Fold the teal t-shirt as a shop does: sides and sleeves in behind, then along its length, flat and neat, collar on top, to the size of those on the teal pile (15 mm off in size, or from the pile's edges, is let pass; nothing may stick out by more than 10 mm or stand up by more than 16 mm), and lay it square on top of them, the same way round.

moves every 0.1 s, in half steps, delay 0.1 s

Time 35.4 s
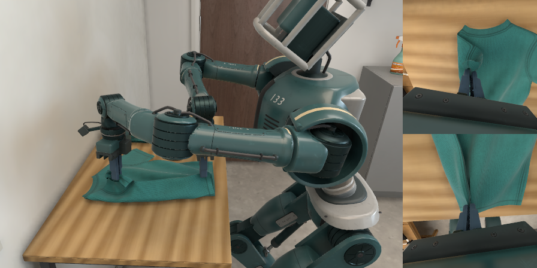C527 R501635451500600500488500599003e491573526 L437633445499600493524507597004e486571392

R503488463500508500500 L500490466508474499500
R502492466500508500500 L500492468506476499500
R502494469500506500500 L498496472506480499500
R503496473500504500500 L499498476506484499500
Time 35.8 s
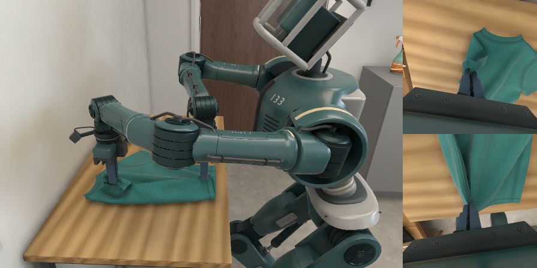C527 R501633444500600500493500600003e490572519 L437631438500600499507501600004e487570384

R502498484 L500500486
R501500494 L501500496
hold
hold
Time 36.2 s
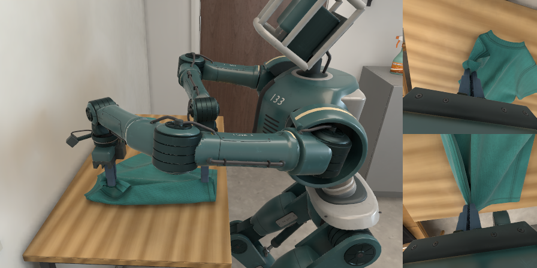C527 R502633442500600500494500600003e490572517 L437631436500600500503500600004e487571381

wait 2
R501502496500502500500
R501504494498504500500
R501506490500506500500
R501506490500506500513
